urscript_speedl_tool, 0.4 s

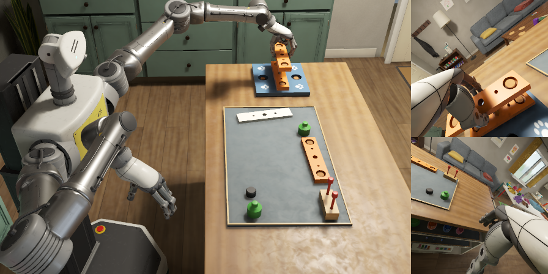R -161 857 777, 0 100 0, 91 0 -41, 104, tips 9 -10 133, 25 112 135, 7 113 135, -11 113 131. L 314 915 1674, 2 100 0, -100 2 -1, 47, tips 13 -19 134, 26 -82 135, 7 -82 135, -11 -47 60. Base. Camera 1052, -1 63 77, 100 2 0

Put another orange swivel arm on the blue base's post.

speedl(in_tool([0.000, 0.000, 0.000, 0.00, 0.00, 0.00]), a=5) # right
rq_move(0) # right
set_thumb([0.000, 0.000, 0.000]) # right
set_index([0.000, 0.000, 0.000]) # right
set_middle([0.000, 0.000, 0.000]) # right
set_ring([0.000, 0.000, 0.000]) # right
speedl(in_tool([0.003, -0.001, 0.058, -0.02, 0.02, 0.00]), a=5) # left
rq_move(176) # left
set_thumb([0.000, 0.000, 0.000]) # left
set_index([0.000, 0.000, 0.000]) # left
set_middle([0.000, 0.000, 0.000]) # left
set_ring([0.000, 0.000, 0.000]) # left
set_base([0.000, 0.000, 0.000])
